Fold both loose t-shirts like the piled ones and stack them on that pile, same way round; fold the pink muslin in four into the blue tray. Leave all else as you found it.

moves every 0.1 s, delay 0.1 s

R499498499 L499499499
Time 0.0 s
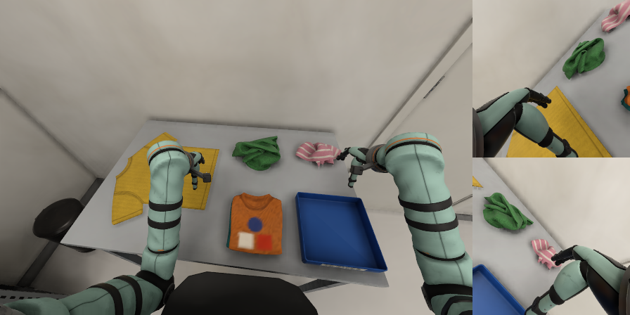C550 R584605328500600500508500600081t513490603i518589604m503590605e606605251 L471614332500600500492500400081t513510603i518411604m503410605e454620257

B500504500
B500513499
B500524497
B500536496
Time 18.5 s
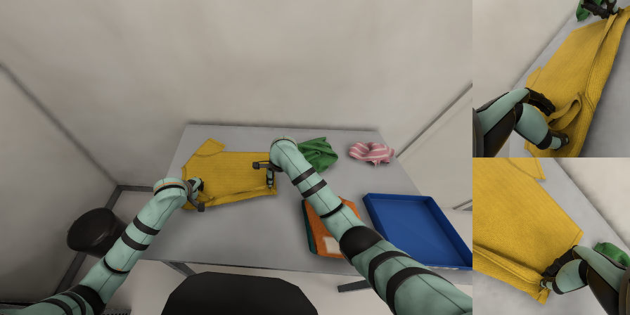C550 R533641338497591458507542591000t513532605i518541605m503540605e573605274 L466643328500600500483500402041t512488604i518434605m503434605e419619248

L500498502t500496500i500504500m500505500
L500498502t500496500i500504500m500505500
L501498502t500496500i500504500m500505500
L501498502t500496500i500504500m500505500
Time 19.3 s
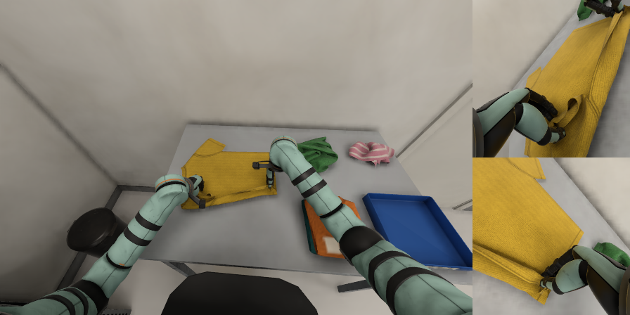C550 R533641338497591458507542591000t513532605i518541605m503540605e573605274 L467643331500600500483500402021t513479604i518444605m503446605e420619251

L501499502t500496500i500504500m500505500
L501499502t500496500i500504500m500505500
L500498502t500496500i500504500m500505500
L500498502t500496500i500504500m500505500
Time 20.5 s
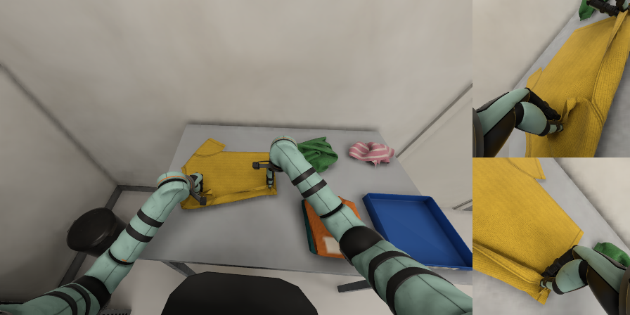C550 R533641338497591458507542591000t513532605i518541605m503540605e573605274 L467643333500600500483500402000t512470606i518459605m503459607e420618252

Lt502481493i498510496m501507496
Lt502480493i498511495m501508496
L500495500
L500490502499500500500
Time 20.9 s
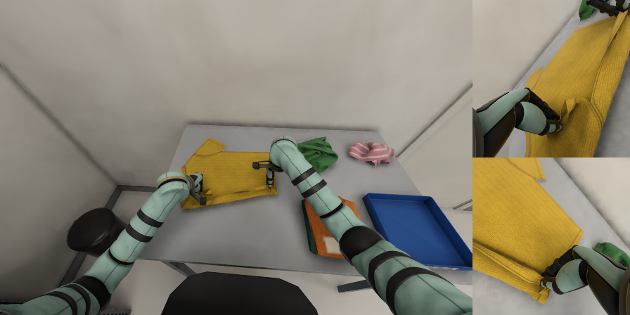C550 R533641338497591458507542591000t513532605i518541605m503540605e573605274 L467643333500600500483500402000t511469606i515458605m505459607e420618252

L501486505497499500500
L501484508496499501500
L501485512494499501500
L501489515493498501500
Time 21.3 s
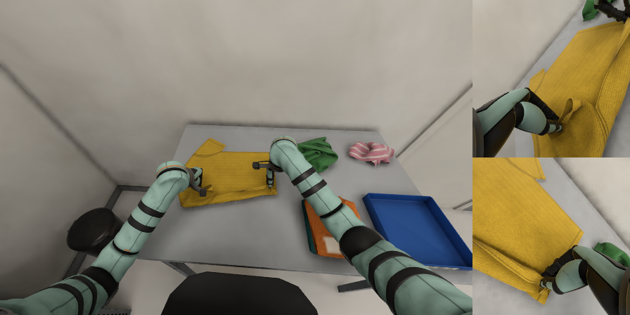C550 R533641338497591458507542591000t513532605i518541605m503540605e573605274 L467637336499600495484495401000t511469606i514458605m506460607e423618257

L501493519492497502500
L501495522490497502500
L500497523489497501500
L501498522490497501500
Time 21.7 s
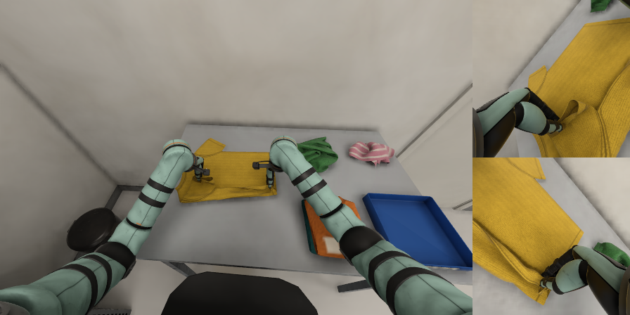C550 R533641338497591458507542591000t513532605i518541605m503540605e573605274 L467635345498598481488480403000t511469606i515458605m506460607e430614269

L501501520490497501500
L501504519491498501500
L501507516492498501500
L500509513493498501500
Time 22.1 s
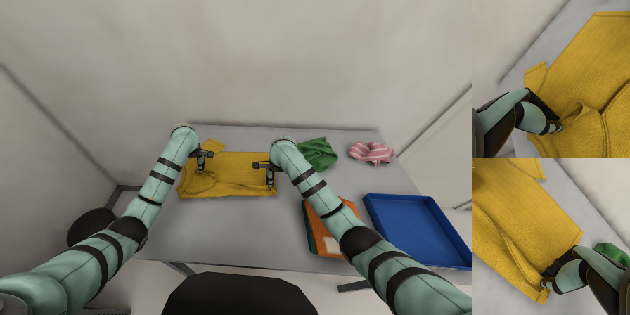C550 R533641338497591458507542591000t513532605i518541605m503540605e573605274 L468637353498594465492465407000t511470606i515458605m506460607e436608281

L500508510495499501500
L500505507497500500500
L500502503499500500500
hold
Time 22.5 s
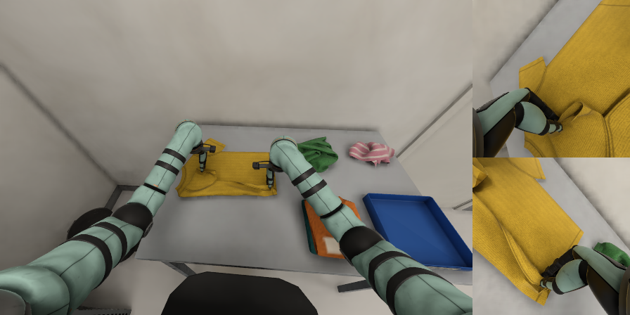C550 R533641338497591458507542591000t513532605i518541605m503540605e573605274 L468641357497591458493457410000t511470606i515459605m506460607e439603287

hold
hold
hold
hold
R501499499502500500500t504531484i497481490m501493496 L500498499502500500500t503484494i502508497m498505496
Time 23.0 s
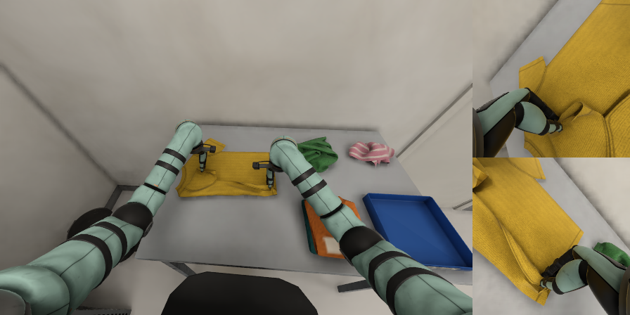C550 R533641338497591458507542591000t513532605i518541605m503540605e573605274 L468641358497591458494458410000t511470606i515459605m506460607e439603288

R501499499503500500500t501513494i499497497m500504499 L500498500503500500500t502496497i502499499m498496498
R501499500504499500500t500493499i500514500m500515501 L500498500503500500500t501508499i502486501m498484499
R501499501504499500500t500486500i500518500m500518501 L501498500504500500500t501512499i501483501
R501498502504500499500t500483500i499518499m500517500 L501498501505500500500t501513500i501483500m499486500
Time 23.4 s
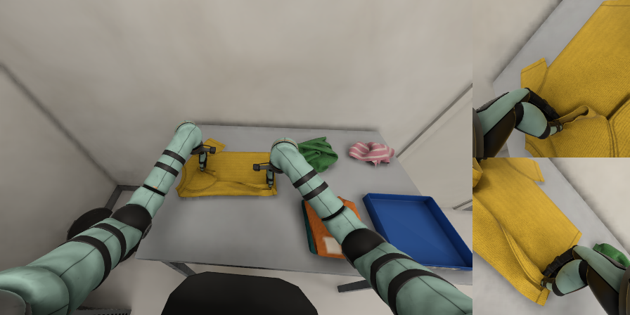C550 R533641339497593463506538592005t513531604i518548605m503549605e574606273 L468641358497592462494462408009t512472605i517451605m504450605e438603287

R500498502505500500500t500489501i499510500m500509500 L500498502505500499500t500507500i501491500m500492500
R500499502505500500500t500496500i500503500m500503500 L500498503505500499500i500497500
R500499502505500500500 L500498503505500500500
R501499503505499500500t500501500 L501499503505500500500
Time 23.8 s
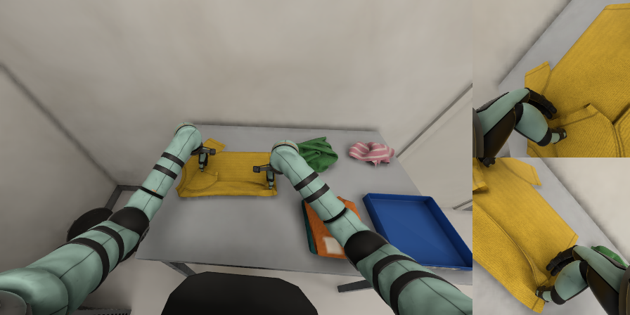C550 R534641340498595469507531595031t513517604i518561605m503561605e575607272 L468641360498595469493469405030t513482605i518439606m504440606e436604285

R501499504505499499500i500499500 L501499503505500499500
R501499504506500499500 L500498504506500499500
R501499505507500500500 L500498505507500500500
R501499506507500500500 L501499506507500500500
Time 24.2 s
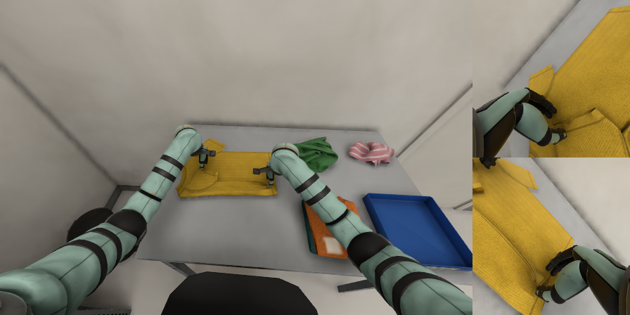C550 R534641343499597477506523597030t513518604i518560605m503561605e577607271 L468641362499597477493477403030t513482605i517440606m504440606e435605284

R500499508508500499500 L500499508508500499500
R500499509508500499500 L500499509508500499500
R501499510508500500500 L501499509508500500500
R501500511507500500500 L501499509507500500500
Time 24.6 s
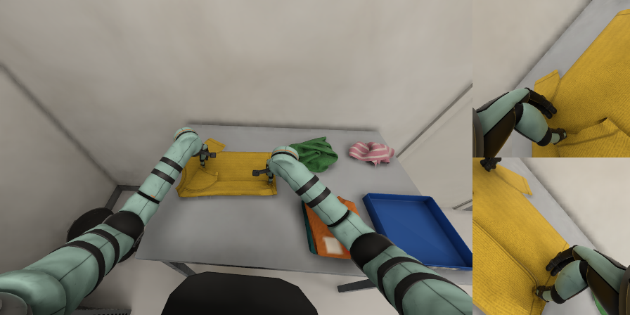C550 R534642347500599489506511599030t513518604i518560605m503561605e578607271 L468641367499599489493489401030t513482605i517440606m504439606e433606283

R501499511505500500500 L501499509505500499500
R501496511504500500500 L501496509504501499500
R501492512504500500500 L501492509504502499500
R501487513504499500500 L501488509503503500500
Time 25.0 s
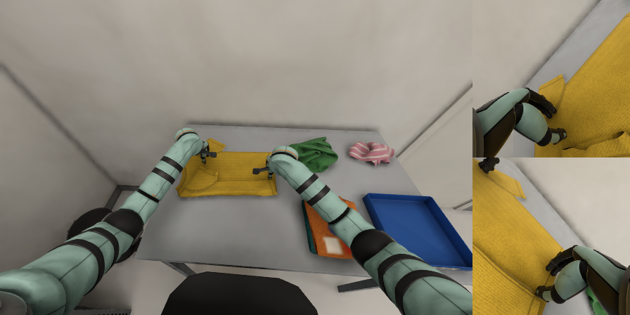C550 R534641353500600496506504600030t513518604i518560605m503561605e579606272 L469640371500600496492496400030t513482605i517440606m504439606e433605284

R501484513503498500500 L502484508503504500500
R501481514502498500500 L503482508502506500500
R501480513501498500500 L503481508502506499500
R500487508501499500500 L502487505
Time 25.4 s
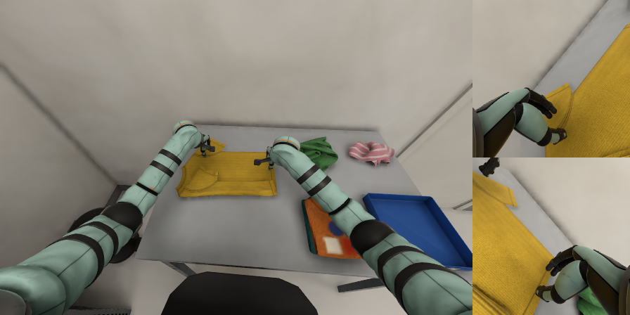C550 R535634360500600500503500600030t513518604i518560605m503561605e579602276 L470634376500600500485500401030t513482605i517440606m504439606e432602287

L500495501500501500500
R500497499 L500498498
hold
B501500500
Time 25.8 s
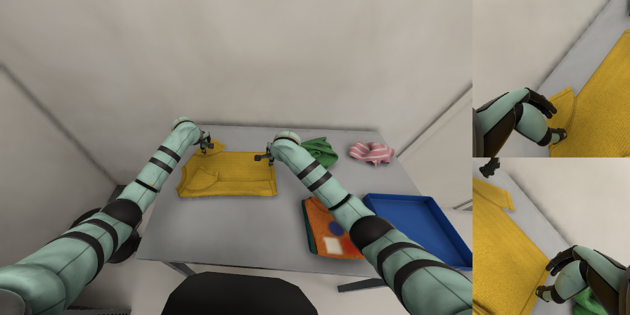C550 R535633361500600500503500600030t513518604i518560605m503561605e578600278 L470632377500600500483500401030t513482605i517440606m504439606e432600289

B508500500
B517500500
B521500500
B515500500
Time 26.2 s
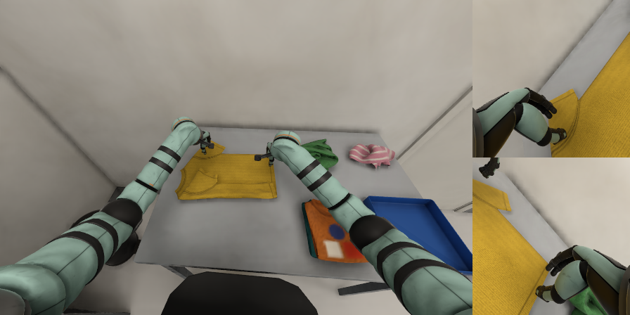C549 R535632362500600501503499600030t513518604i518560605m503561605e578600279 L470632378500600500483500401030t513482605i517440606m504440606e433601289

hold
hold
hold
hold
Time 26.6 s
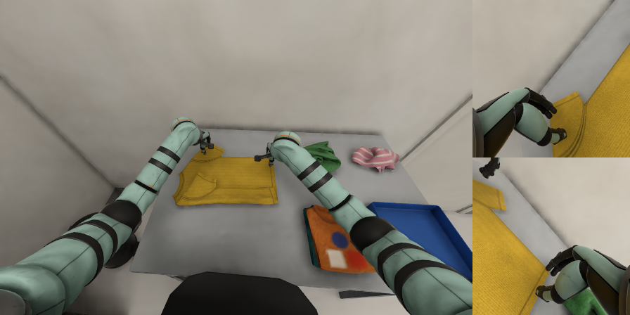C550 R535632360500600501503499600030t513518604i518560605m503561605e578601277 L470632376500600500483500401030t513482605i517440606m504439606e432601288

hold
hold
hold
L500497498
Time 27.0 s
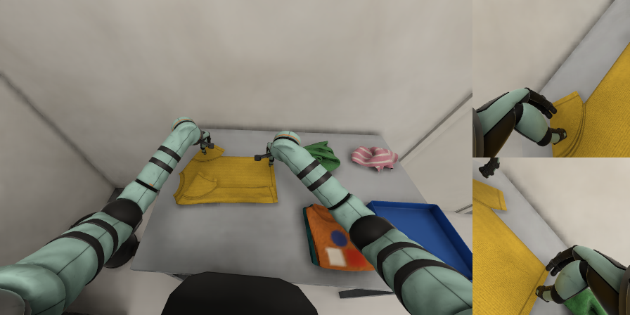C550 R535633361500600500503500600030t513518604i518560605m503561605e578600278 L470633377500600500483500401030t513482605i517440606m504439606e432600288

hold
hold
R500498499 L500498499
R500498500e500504503 L500498500e501503503
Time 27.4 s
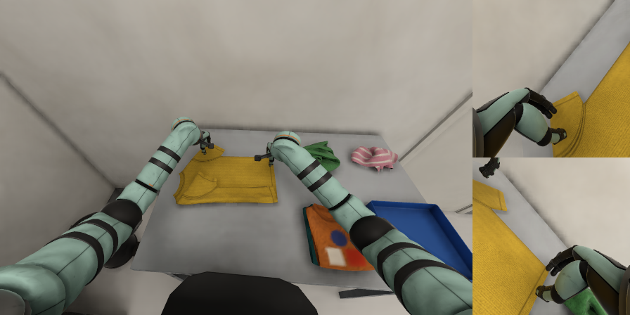C550 R535632361500600500503500600030t513518604i518560605m503561605e578601278 L470632377500600500483500401030t513482605i517440606m504439606e432601289

Re500509505 L500497500e500509504
Re501514506 Le499514506
R500497499e500516507 L500497499e499516507
Re500517507 Le500517507
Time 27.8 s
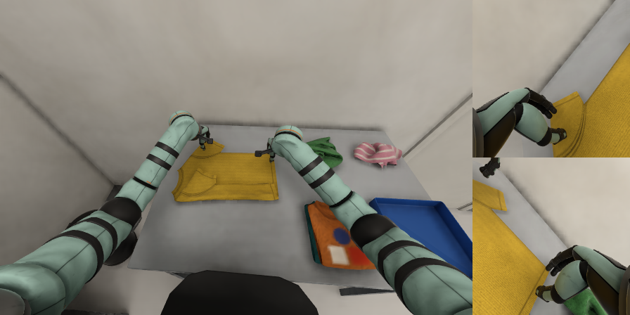C551 R535627359500600500503500600030t513518604i518560605m503561605e578599277 L470627375500600500483500401030t513482605i517440606m504439606e432599288

Re499516508 Le501516507
R500498499e499514507 L501498499e501514507
R500499499e499511506 L501499499e501510506
Re499506504 Le501505504
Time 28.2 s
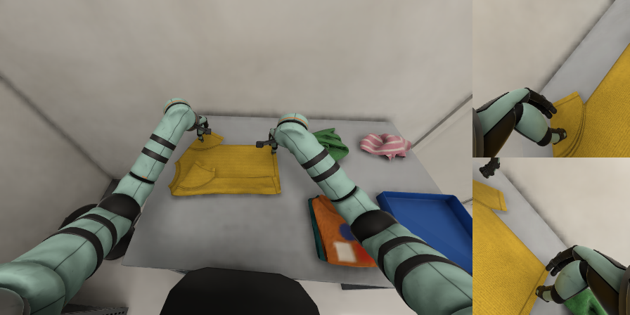C553 R534619355500600500503500600030t513518604i518560605m503561605e578598276 L469619371500600500483500401030t513482605i517440606m504439606e431598286

hold
hold
hold
hold
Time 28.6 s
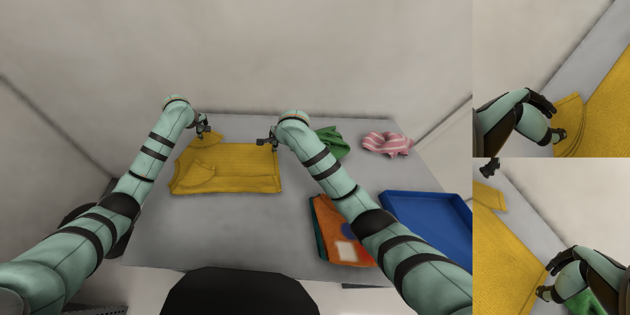C553 R534618355500600500503500600030t513518604i518560605m503561605e578599276 L469617370500600500483500401030t513482605i517440606m504439606e431599286

hold
R501499503 L501499505500503500500t500501500i500499500m500499500
R502499506 L502499511500506500500
R502500509 L502500516500507500500
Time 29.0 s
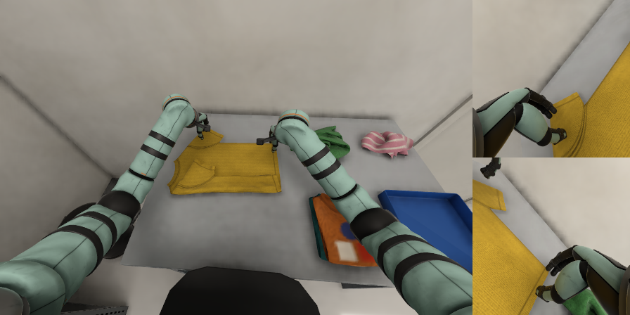C553 R535618356500600500503500600030t513518604i518560605m503561605e578599277 L470618372500600500480500402030t513482605i517439606m504439606e431598287

R503501511 L502501519500509500500
R503502512 L502502519501510500500
R502503512 L502503518501509500500
R501505510 L502505517501508500500
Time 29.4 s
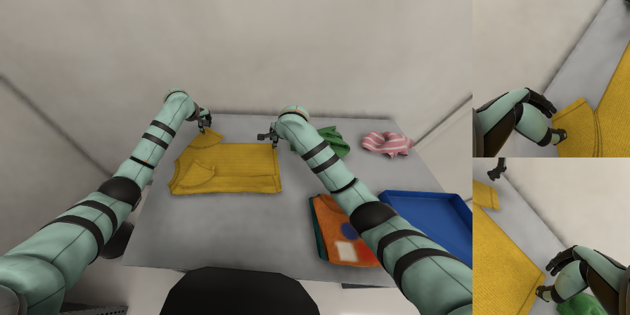C553 R536619361500600500503500600030t513518604i518560605m503561605e577596279 L471619380500600500467500406031t513483605i517439606m504439606e433592293

R501507508 L503507514501507500500
R501510507 L502510511500506500500
R501514505 L501513508500505500500
R500515503 L501515504501503500500
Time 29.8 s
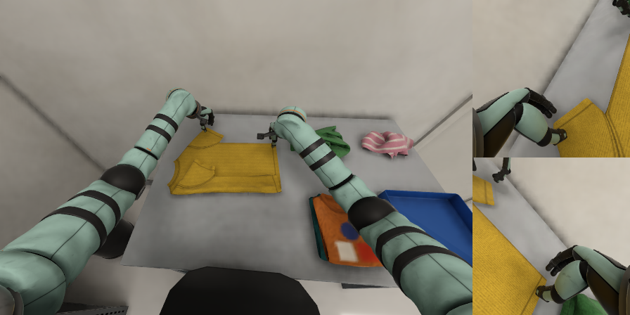C553 R536624365500600500503500600030t513518604i518560605m503561605e576594281 L472624387500600499457499410031t513483605i517439606m504439606e436586297

R500514501 L501514501
R500511499 L500511499
R500507498 L500507498
R501503498
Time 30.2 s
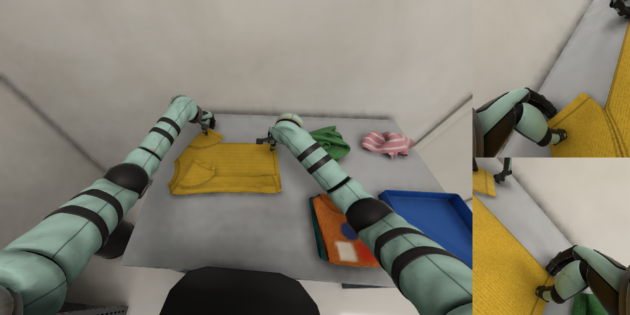C553 R536630366500600500503500600029t513518604i518560605m503561605e576595280 L472630388500600500455500411031t513482605i517439606m504439606e438586298

L500501498500501500500
hold
R500501500
Rt499498500 Lt501501500
Rt500504500i500496500m500495500 Lt501495500i500507499m500506499
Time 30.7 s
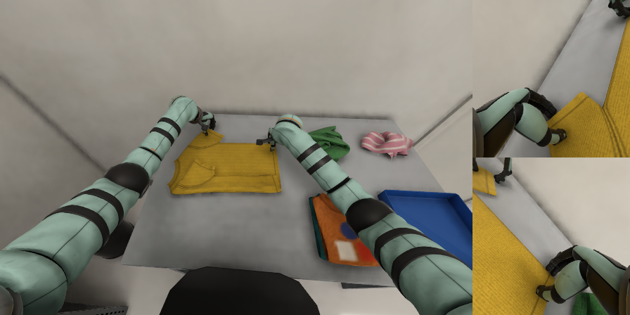C553 R536630366500600500503500600029t513519604i518560605m503561605e575596281 L472630388500600500454500411031t512482604i517439606m504439606e438585299

L500501499
Ri500496500m500495500 Li500507500m500506500
R501502499t500504500i500496500m500495500 Lt500495500i500505500m500505500
R501502498t500504500i500496500m500495500 L499502498i500505500m500505500
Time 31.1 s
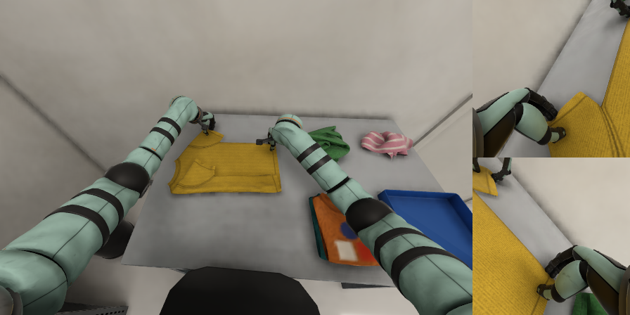C553 R536630367500600500503500600022t513522604i518556605m503555605e575596281 L472630389500600500455500411021t513479604i517446605m504445605e439585299

Ri500496500m500495500 L499502497t500495500i500506500m500505500
R501502497t500504500i500496500m500495500 L498502497t500495500i500505500m500505500
R501502496t500504500i500496500m500495500 L498502496t501495500i500506500m500505500
R500502496t500504500i500496500m500495500 L498502496t500495500i500506500m500505500
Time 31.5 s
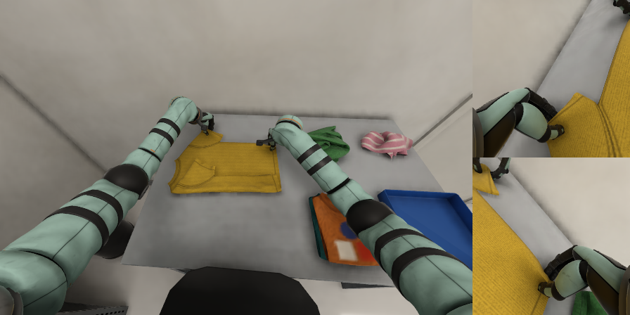C553 R536630366500600500503500600012t513526604i518551605m503549605e576596280 L471630388500600500455500411010t512474605i517452606m504451605e438586299

R500502495t499503500i500495500m500495500 L498502495t500495500i500506499m500505500
R500502495t500503500i500495500m500495500 L498502495t500495500i500507498m500505500
Rt500503501i500495500m500494500 Lt500496500m500506500
Ri500495500m500494500 Lt500495500i500501500m500506500
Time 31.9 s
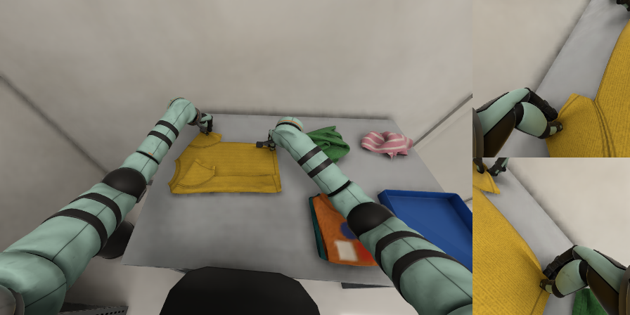C553 R536630364500600501503499600002t513531604i518546606m503544606e576597279 L471630386500600500455500411001t512469605i518456606m504456606e436588297

Rt500503500i500494499m500494499 Lt500497499i500503499m500502499
Rt500506500i500493498 Lt501491497i499508497m500504497
Rt500504499i499496499 Lt502485495i499512496m500506497
Rt500508497i499493497m501495497 Lt502483494i499513495m501507496
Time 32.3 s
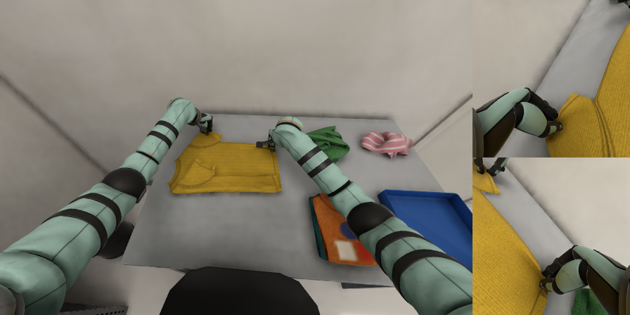C553 R536630364500600501503499600000t513531606i519544606m502542607e576597279 L471630386500600500455500411000t513469605i518456606m503458606e436588297

Rt501514495i498489496m501492496
Rt501517494i498487495m501491496 Lm501507497
Li495509496
R501502499
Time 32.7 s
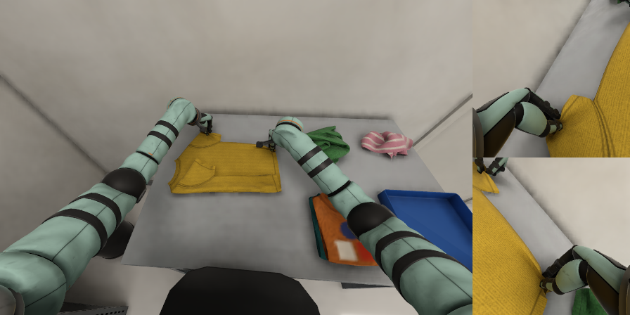C553 R536630364500600501503499600000t512531605i516543606m502540606e576597279 L471630386500600500455500411000t513469605i522460605m504458606e436588297

hold
L499500499500499500500i497510496
R501500499 L499496497500498500500
R501497498 L499490495500498500500
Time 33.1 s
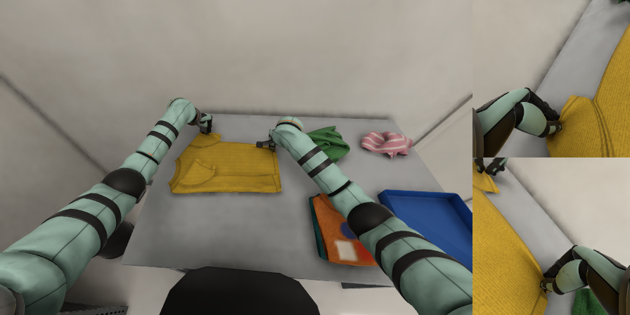C553 R536630364500600500503500600000t512531605i515543605m502540607e576597279 L471630386500600500455500410000t511469605i517459605m504458607e436588297

R501494497 L499482493500497500500
R501492496m502494496 L499478490500495500500
R500491496 L499477487500495500500
R500491495501500500500 L499477484501495500500
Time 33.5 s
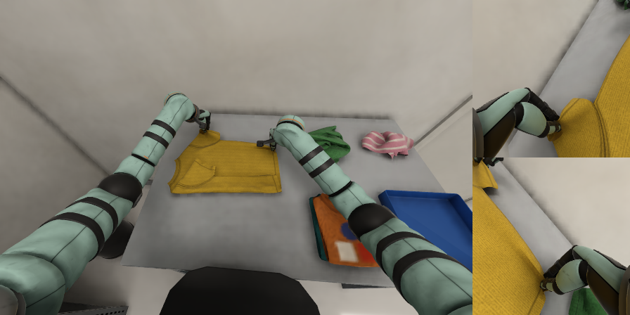C553 R536628362500600500503500600000t512531605i515542605m502539606e577597278 L470623382500600500461500408000t510468605i516459605m504458607e433590294

R500492495503500500500 L499478482502494499500
R500494494504500500500 L499480479503494499500
R500495493504500500500 L499483477504494498500
R500495493505500500500 L498486475504493498500
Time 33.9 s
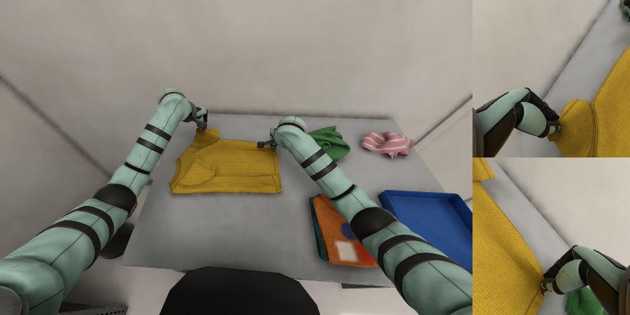C553 R536626361500600505503495600000t512531605i515542605m502539606e578599276 L470614374501600505469505405000t510468605i516459605m504458607e430595290

R500495492505500500500 L498489474504493499500
R500496491504500500500e507503494 L499492474504493499500
R500497492505500500500 L499494473505492499500
R501497491505500500500 L500495472505492499500
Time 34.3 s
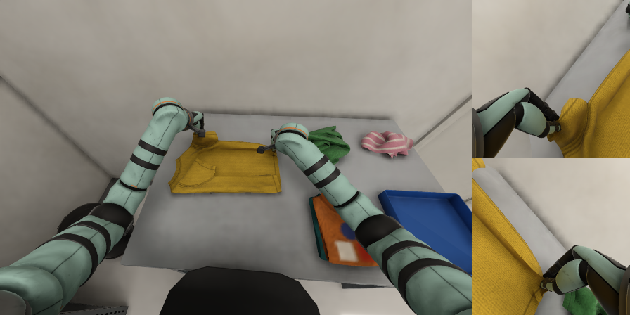C553 R536624358500599512503488599000t512531605i515542605m502539606e581601273 L469610364503599512480513403000t510468605i516459605m504458607e427602282

R501497491505500500500 L500497472505492499500
R500499491506500500500 L500499473505492500500
R500499491506500499500 L500503473505492500500
R500500491505500499500 L500506473505493500500
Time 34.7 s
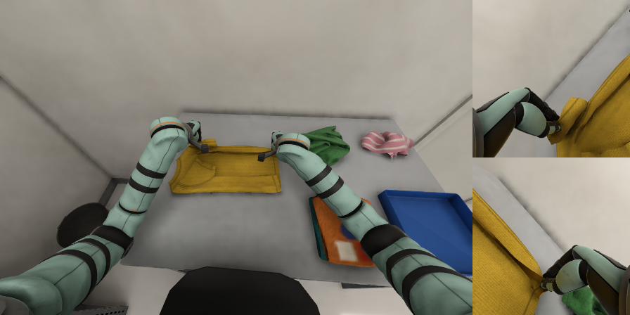C553 R536624355500598521503479598000t512531605i515542605m502539606e583604269 L469609352502598521492521403000t510468605i516459605m504458607e427610272

R500501492505500500500 L499509474505493500500
R500501492506500500500 L500512474505493500500e497511474
R500501492506500500500 L500513475505493500500e495510474
R501502492506500500500 L500514477506493501500e496508473
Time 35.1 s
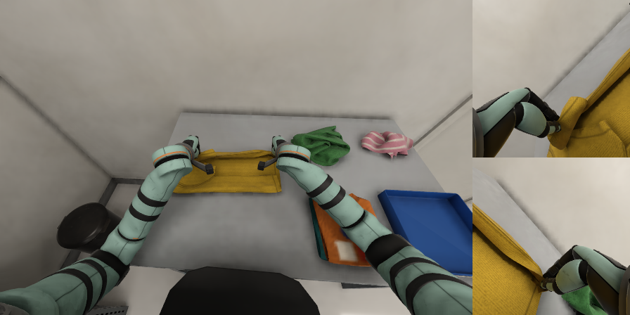C553 R536624352501596529503471596000t512531605i515542605m502539606e585606265 L468614341499596529503529404000t510468605i516459605m504458607e426616260

R501502493506500500500 L500515478506493501500e497507473
R500503493506500500500 L500515479506494501500
R500503494506500500500 L500515482505495501500
R500502495505500500500 L500513485504496500500
